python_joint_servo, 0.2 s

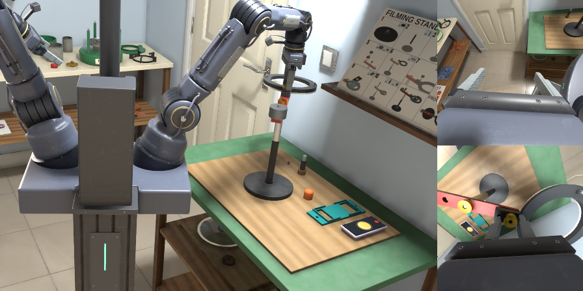R joints 86 12 43 76 -23 81 -130, 288 -594 1152, 0 0 -100, 100 -6 0, 39. L joints 7 -14 -8 121 32 54 76, 371 204 1193, 46 -61 -64, -87 -45 -20, 110. Torso joints 586. Base. Camera -1337 -54 1717, 88 -17 -44, -14 -98 10
right.servo_j([1.504, 0.209, 0.759, 1.328, -0.397, 1.419, -2.274])
right.gripper.move(0.039)
left.servo_j([0.126, -0.248, -0.135, 2.116, 0.562, 0.945, 1.333])
left.gripper.move(0.110)
torso.move(0.586)
base.move(0.000, 0.000, 0.000)

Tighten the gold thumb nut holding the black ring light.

right.servo_j([1.504, 0.208, 0.758, 1.333, -0.396, 1.415, -2.270])
right.gripper.move(0.000)
